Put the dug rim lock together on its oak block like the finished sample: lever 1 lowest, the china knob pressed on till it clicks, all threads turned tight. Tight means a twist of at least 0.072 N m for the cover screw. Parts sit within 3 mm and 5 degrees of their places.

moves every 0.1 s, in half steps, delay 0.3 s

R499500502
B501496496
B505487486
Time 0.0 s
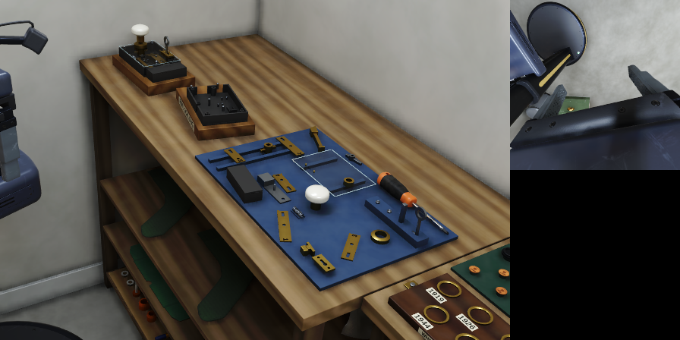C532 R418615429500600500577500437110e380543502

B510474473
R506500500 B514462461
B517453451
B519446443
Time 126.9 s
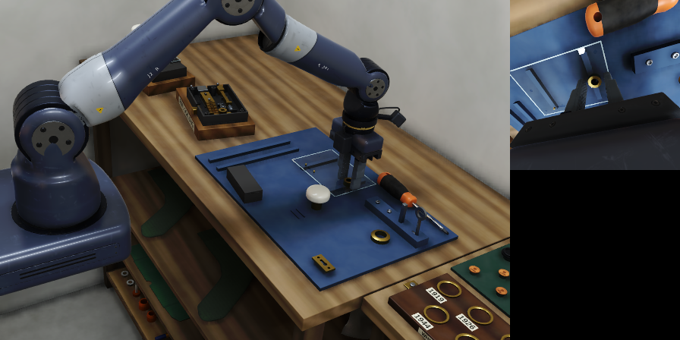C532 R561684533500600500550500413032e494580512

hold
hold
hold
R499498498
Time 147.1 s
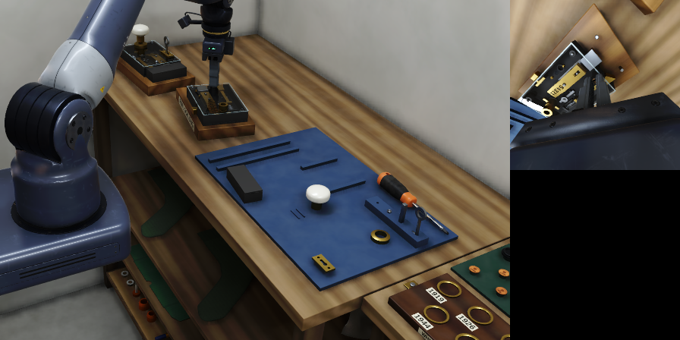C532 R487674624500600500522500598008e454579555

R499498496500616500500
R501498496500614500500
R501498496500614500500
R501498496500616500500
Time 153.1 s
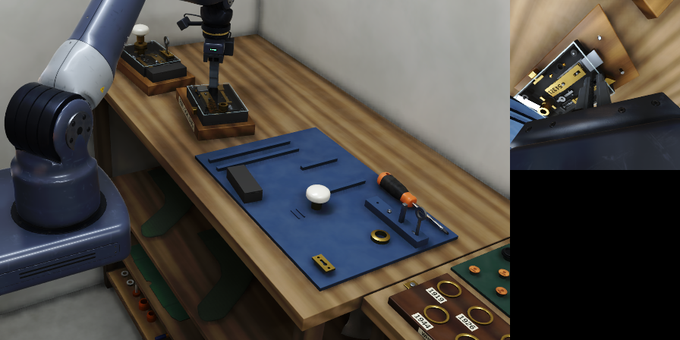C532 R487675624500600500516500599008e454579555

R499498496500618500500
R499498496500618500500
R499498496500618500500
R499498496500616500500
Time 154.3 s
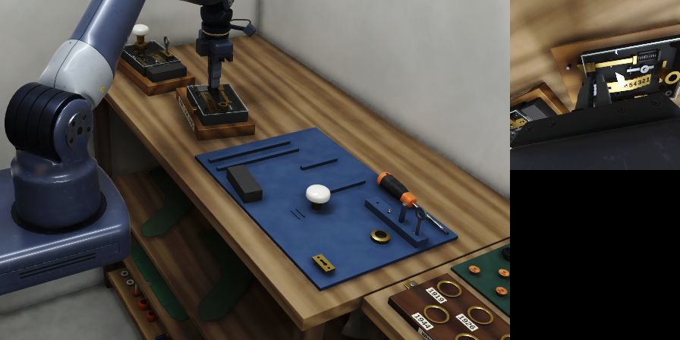C532 R487675624500600500532500405008e454579555

R499498498500618500500
R499498498500618500500
R499498498500618500500
R499498498500614500500
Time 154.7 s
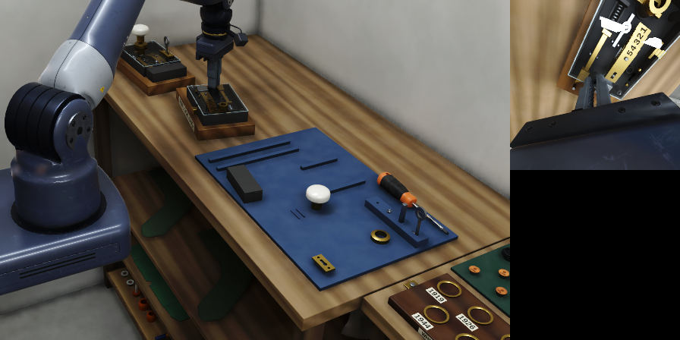C532 R487675624500600500446500416008e454579555

R499498498500596500500
R499498498500570500510
R499498498500512500507
R501496498500454500500
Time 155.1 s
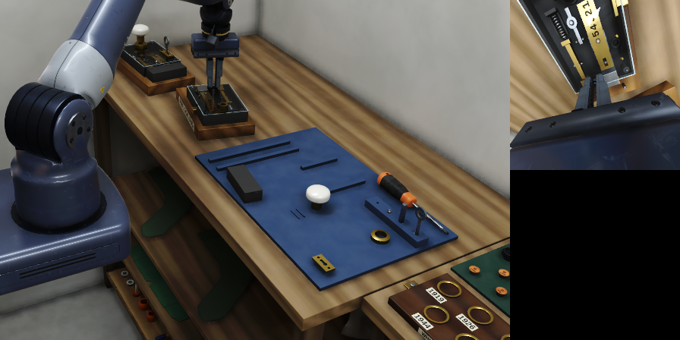C532 R487675624500600499401500487008e454579555

R501496498500414500500
R501498496500394500500
R499498496502384501500
R499498498502382501500
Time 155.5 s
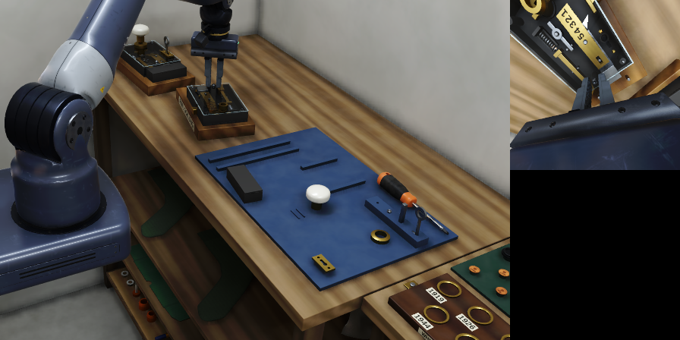C532 R487675624500600499400500500015e454579556

R501498498500384500500
R499500498500382500500
R499498498500382500500
R499498498500382500500
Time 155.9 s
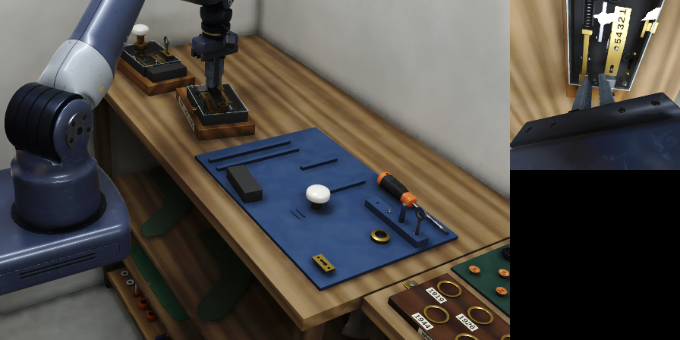C532 R487675624500600500433500426015e454579555

R501498498500382500500
R501498498500384500500
R499498498500384500500
R499498498500384500500
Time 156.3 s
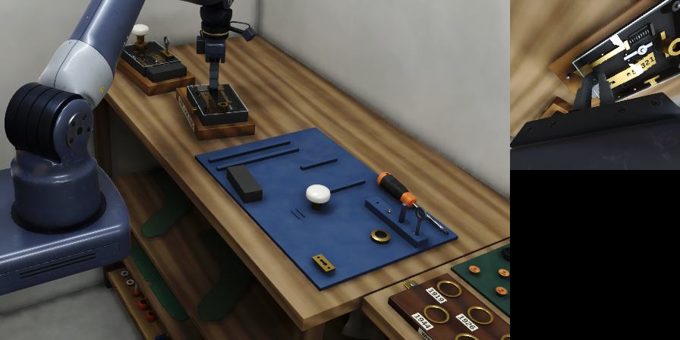C532 R487675624500600500516500401015e454579555

R499498498500384500500
R501498498500382500500
R501498498500382500500
R499498498500384500500
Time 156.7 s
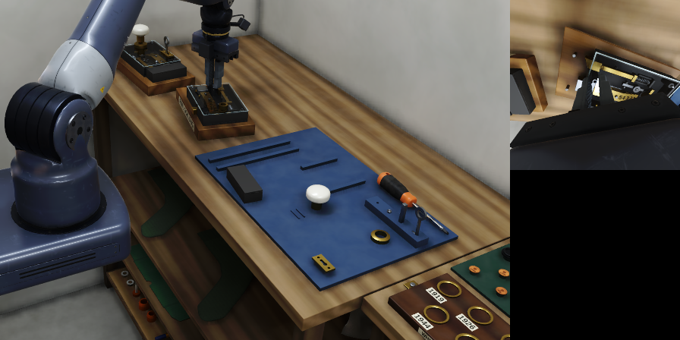C532 R487675624500600500586500450015e454579555

R499498498500384500500
R499498498500384500500
R501498496500382500500
R501496496500382500500
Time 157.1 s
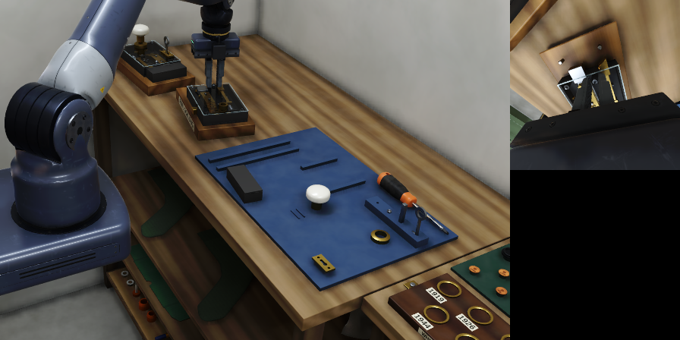C532 R487675624500600499593501536015e454579556

R501496498502384501500
R499498498502384501500
R499498498500384500500
R499498498500386500500
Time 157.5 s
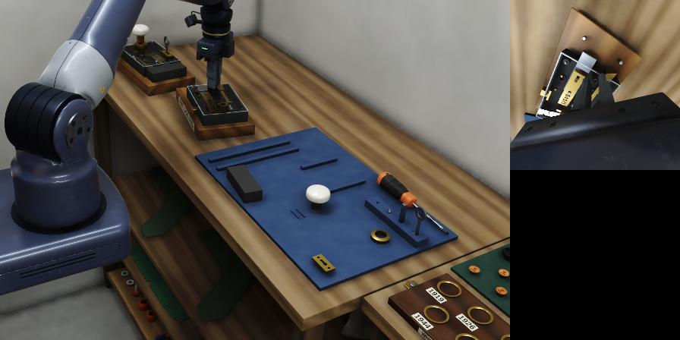C532 R487675623500600499530501595015e454579556

R499498498500402500500
R501498498500426500500
R501498498500458500500
R499498498500486500500
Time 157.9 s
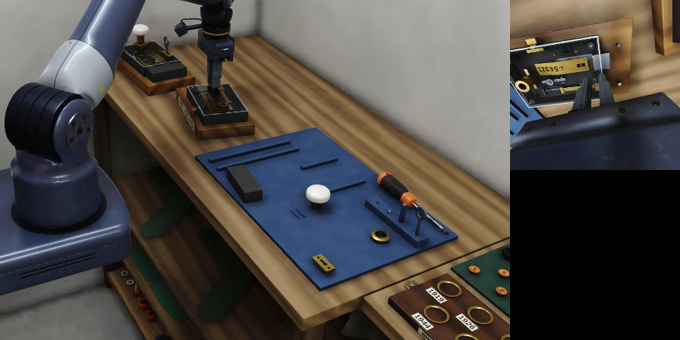C532 R487675624500600499446501584015e454579555

R499498498
hold
R501498498502504501485
R501498498502530501500
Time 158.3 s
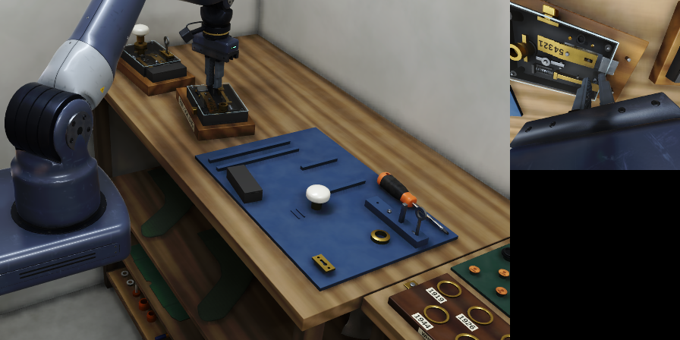C532 R487675624500600499420501561015e454579556

R499498498500560500500
R501498496500586500500
R499498496500606500500
R501498496501616498500
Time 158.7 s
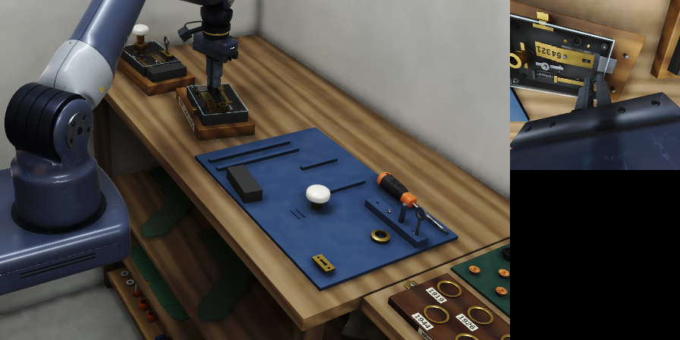C532 R487675624500600500431500573008e454579555

R499498496500616500500
R499498498500616500500
R499498496498618499500
R499498496498618499500
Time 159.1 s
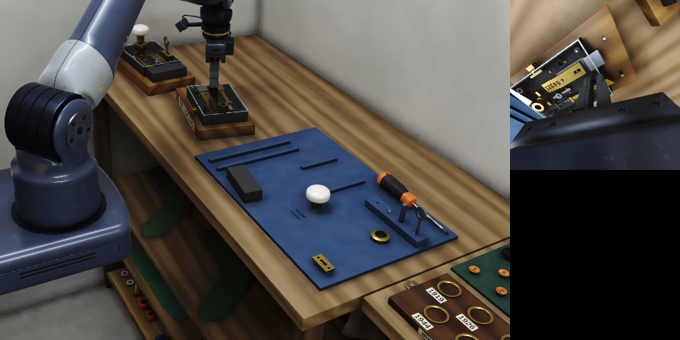C532 R487675624500600500504500600008e454579555

R499498496500616500500
R501498496500618500500
R501498496500616500500
R499498496500618500500
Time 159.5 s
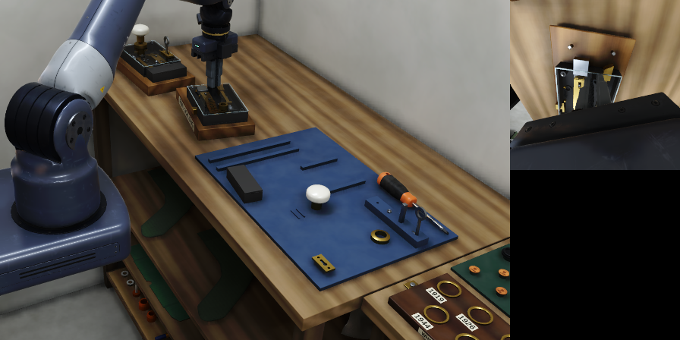C532 R487675624500600499581500559008e454579555

R499498496500616500500
R499498496500614500500
R499498496500616500500
R499498496500618500500
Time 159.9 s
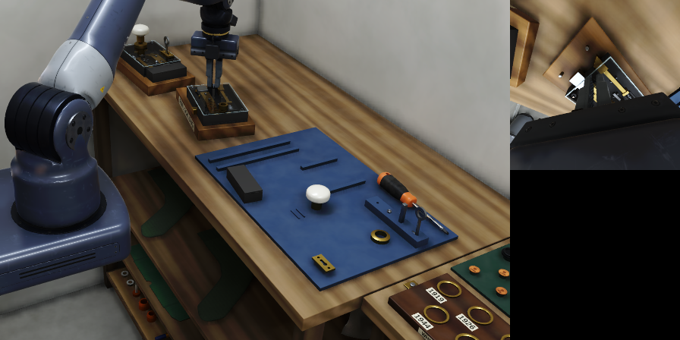C532 R487675624500600499597500475008e454579555

R499498496500616500500
R501498496500618500500
R501498496500618500500
R501498496500618500500
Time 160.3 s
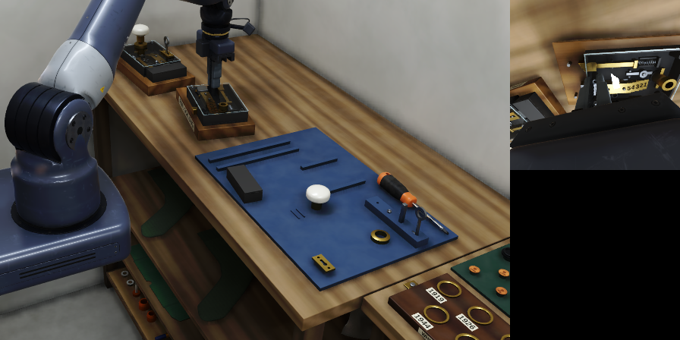C532 R487675624500600500542500409008e454579555

R499498496500616500500
R499498496500618500500
R499498496500616500500
R499498496500616500500
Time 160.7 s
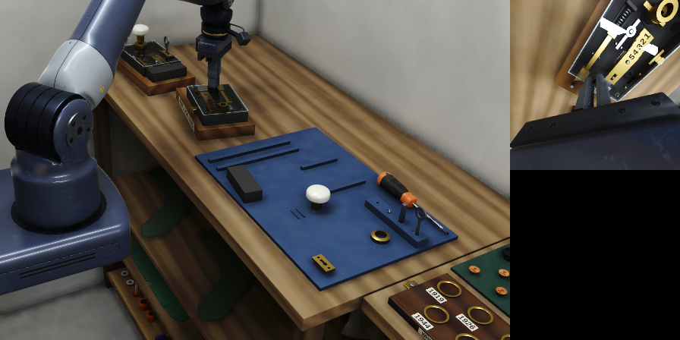C532 R487675624500600500456500410008e454579555

R501498496500614500500
R501496496500600500500
R501496496500570500510
R499496496500512500507
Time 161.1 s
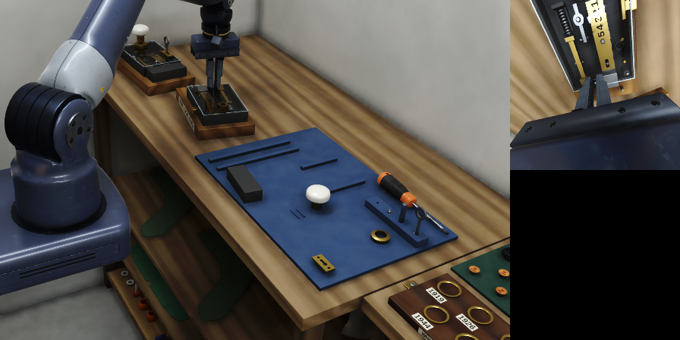C532 R487675624500600500403500477008e454579555

R499498498500454500500
R498500499500414500500
R499498498500392500500
R499496498500384500500
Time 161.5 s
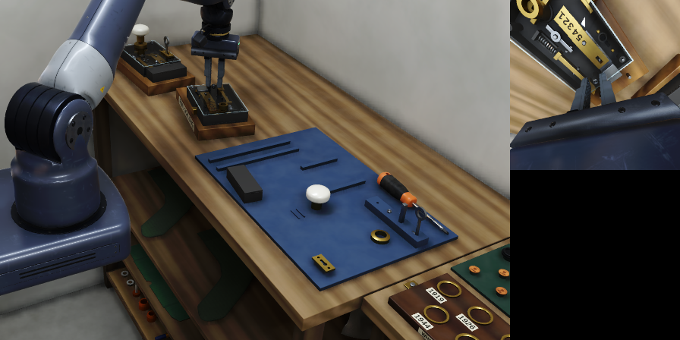C532 R487675623500600500400500507015e454579555

R501498498500384500500
R501500498500382500500
R501498498500382500500
R499496498500382500500
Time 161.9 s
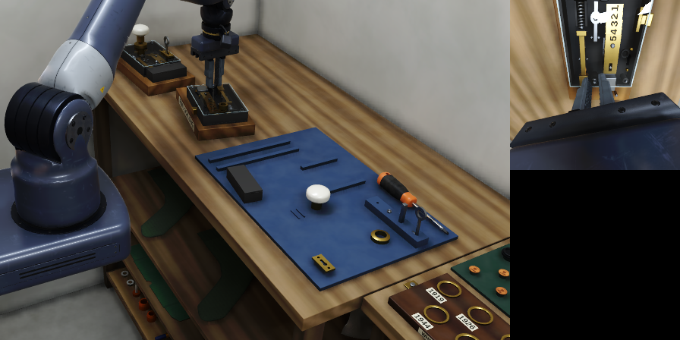C532 R487675624500600499425499433015e454579555

R499498498500384500500
R499498498502382501500
R501498498500382500500
R501498498500384500500
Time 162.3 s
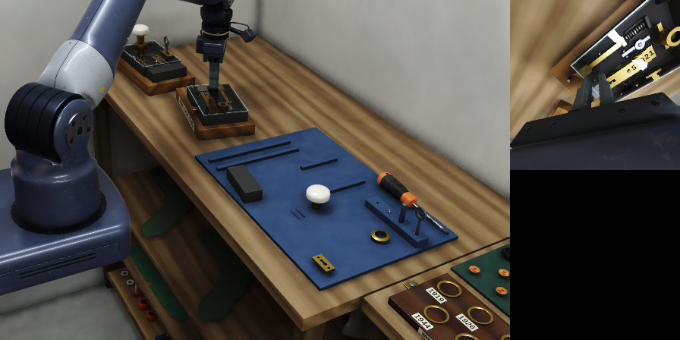C532 R487675624500600499505499400015e454580556

R499498498500384500500
R499498496500384500500
R499498498500382500500
R501498498500382500500
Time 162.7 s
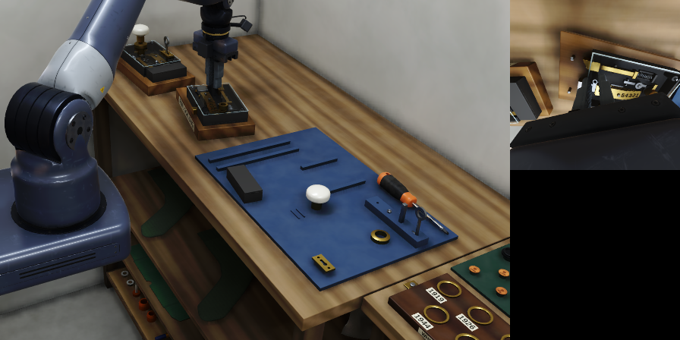C532 R487675624500600499580500441015e454580556

R501498498500384500500
R499498498500384500500
R499498498500382500500
R499498498500384500500
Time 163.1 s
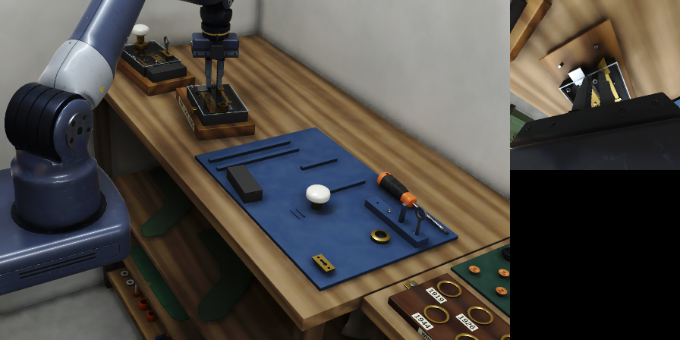C532 R487675624500600499597500525015e454579555

R501498498500384500500
R501498498500384500500
R499498496500384500500
R499498496500382500500
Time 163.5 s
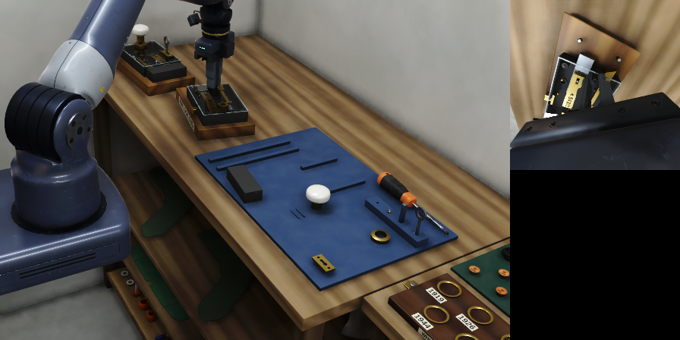C532 R487675624500600499541501591015e454579555

R501498498500386500500
R501498498500404500500
R499498498502424501500
R499496498502458501500
